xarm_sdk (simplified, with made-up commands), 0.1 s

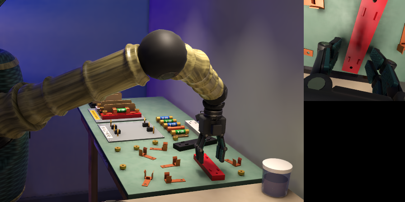R 774 -251 59, 0 -1 -100, 98 -21 0, 63. Base. Camera -19 -1398 621, 42 87 -26, 90 -43 3
arm.set_servo_cartesian([773.9, -250.8, 59.4, -180.0, 0.7, 77.7])
arm.set_gripper_position(475)
base.move(0.0, 0.0, 0.0)

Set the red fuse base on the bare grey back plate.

arm.set_servo_cartesian([776.7, -252.2, 52.1, -180.0, 0.6, 77.7])
base.move(0.1, 0.0, 0.0)
